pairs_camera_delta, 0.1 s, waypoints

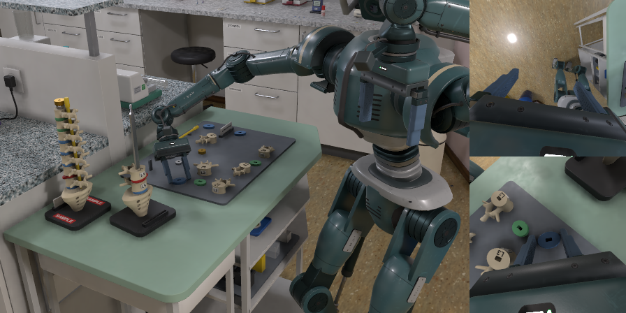R -173 67 1726, 28 93 -23, -91 19 -37, 49. L 265 -53 954, 2 90 44, -46 -38 80, 110. Base. Camera 1639, -2 -90 -44

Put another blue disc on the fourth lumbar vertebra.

R: position x=+0 y=+0 z=+0 rotation rx=+0.2 ry=-0.6 rz=-0.4 grip=-6 | L: position x=+0 y=+0 z=+0 | base forward=+0 left=+0 turn_left=+0.0
